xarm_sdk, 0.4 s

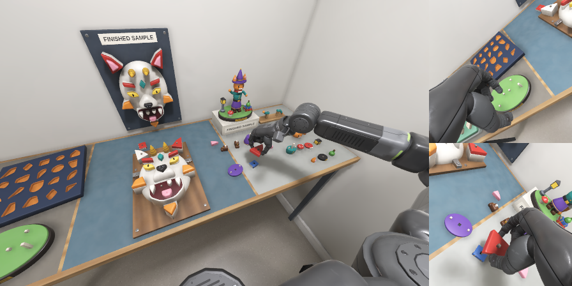R 440 -355 109, 0 0 -100, 92 40 0, 21, tips 15 23 124, 15 71 125, 7 45 63, -10 43 56, -22 42 51. L 273 418 225, 0 0 -100, -100 0 0, 24, tips 15 -20 124, 15 -74 125, 6 -44 74, -10 -40 66, -21 -39 59. Base. Camera 89 -30 549, 69 -27 -68, -35 -94 1
right.set_servo_cartesian([440.1, -355.0, 109.0, 179.9, 0.1, 113.5])
right.set_gripper_position(183)
right.move_thumb(14.9, 22.6, 124.3)
right.move_index(15.4, 71.0, 125.2)
right.move_middle(6.5, 45.5, 62.6)
right.move_ring(-9.7, 43.3, 55.7)
right.move_little(-21.9, 41.7, 51.1)
left.set_servo_cartesian([272.7, 418.1, 225.1, -180.0, 0.0, -90.0])
left.set_gripper_position(217)
left.move_thumb(14.9, -19.5, 124.2)
left.move_index(15.2, -74.3, 125.1)
left.move_middle(6.3, -43.7, 74.3)
left.move_ring(-10.0, -40.0, 66.0)
left.move_little(-21.4, -39.1, 59.4)
base.move(0.0, 0.0, 0.0)

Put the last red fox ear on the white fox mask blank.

right.set_servo_cartesian([464.3, -280.0, 121.4, 180.0, 0.2, 126.1])
right.set_gripper_position(48)
right.move_thumb(15.9, 35.4, 121.3)
right.move_index(16.8, 58.7, 122.3)
right.move_middle(6.5, 45.6, 62.6)
right.move_ring(-9.8, 43.6, 55.5)
right.move_little(-21.3, 41.0, 51.3)
left.set_servo_cartesian([273.0, 418.4, 224.9, -179.9, 0.0, -90.0])
left.move_thumb(14.6, -19.5, 124.2)
left.move_index(15.6, -74.1, 125.2)
left.move_middle(6.3, -43.7, 75.0)
left.move_ring(-10.0, -40.0, 65.3)
left.move_little(-20.7, -38.6, 59.5)
base.move(0.1, 0.1, 0.0)
